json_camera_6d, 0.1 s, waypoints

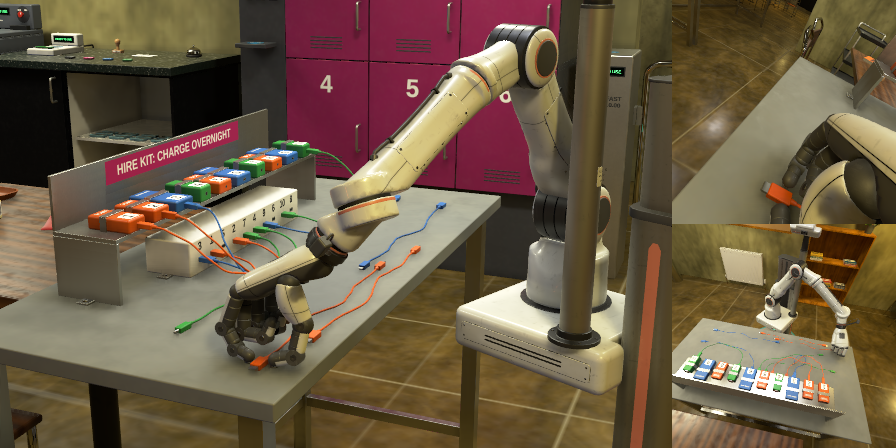R -110 211 1376, -7 99 11, -92 -11 37, 10, tips 24 44 155, 25 89 156, 9 62 106, -14 57 94, -30 55 85. Base. Camera 1401, 0 -96 -28
{"arm": {"position": [-0.110, 0.211, 1.376], "rotation": [-0.383, 0.076, -0.921, -0.921, -0.112, 0.373], "gripper": 0.010, "thumb": [0.024, 0.044, 0.155], "index": [0.025, 0.089, 0.156], "middle": [0.009, 0.062, 0.106], "ring": [-0.014, 0.057, 0.094], "little": [-0.030, 0.055, 0.085]}, "base": [0.000, 0.000, 0.000]}

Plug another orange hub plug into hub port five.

{"arm": {"position": [-0.110, 0.210, 1.376], "rotation": [-0.383, 0.076, -0.921, -0.921, -0.112, 0.373], "gripper": 0.003, "thumb": [0.024, 0.049, 0.155], "index": [0.026, 0.084, 0.156], "middle": [0.009, 0.062, 0.105], "ring": [-0.014, 0.057, 0.093], "little": [-0.030, 0.055, 0.085]}, "base": [0.000, 0.000, 0.000]}
